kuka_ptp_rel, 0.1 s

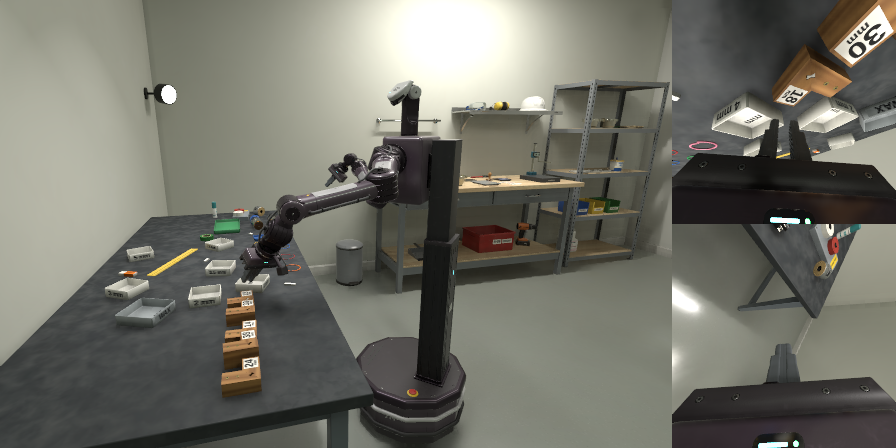R joints 39 -10 38 97 -46 -91 99, 651 -330 1049, 68 10 -73, 73 -3 68, 0. L joints 109 117 -115 69 -53 22 29, 306 733 917, 62 -1 -78, 26 94 20, 13. Torso joints 746. Base. Camera -454 1518 1359, 48 -84 -25, -87 -49 0

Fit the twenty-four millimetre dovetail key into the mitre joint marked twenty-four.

R: PTP_REL {A1 0.01, A2 -0.03, A3 0.06, A4 0.02, A5 -0.02, A6 -0.02, A7 -0.04}
L: PTP_REL {A1 -0.38, A2 0.59, A3 0.03, A4 3.51, A5 1.42, A6 -1.10, A7 -1.79}
L: GRIP(24.0)
